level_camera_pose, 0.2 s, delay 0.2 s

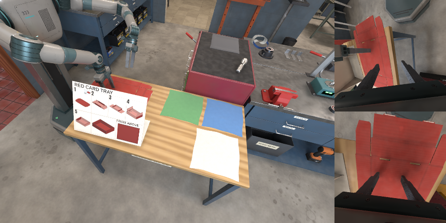R -356 828 837, 16 99 -4, 25 0 97, 79. L -241 761 1055, -14 84 -53, 22 55 81, 80. Base. Camera 1650, 6 78 62, 100 -8 0
R411707459516599496525500597079 L440690514486584447522555581080 B500500500

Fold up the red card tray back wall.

R411709459517599496525500597079 L441694513486582445521557580080
